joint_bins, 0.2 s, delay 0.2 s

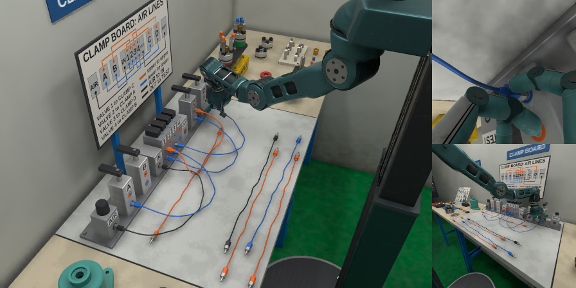R joints 26 46 46 -23 -98 -28, 586 -308 37, 42 -26 -87, 91 16 39, 23, tips 0 29 105, 13 8 135, -14 8 136. Torso joints 720. Base. Camera 28 923 973, 31 -71 -64, -92 -40 0

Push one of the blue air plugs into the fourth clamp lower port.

127 130 124 128 130 129 15 128 129 129 128 128 128 128 128 128 128 128 128 128
